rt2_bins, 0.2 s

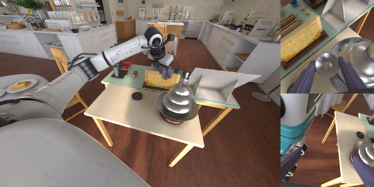R 259 -244 438, 2 74 -67, 96 18 22, 128. L 658 204 301, 53 -14 -84, -27 -96 0, 57. Base. Head 34 42. Camera 140 47 602, 62 41 -67, 56 -83 0

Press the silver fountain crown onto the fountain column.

0 128 128 128 128 128 128 0 125 112 162 128 128 128 161 128 128 128 128 128
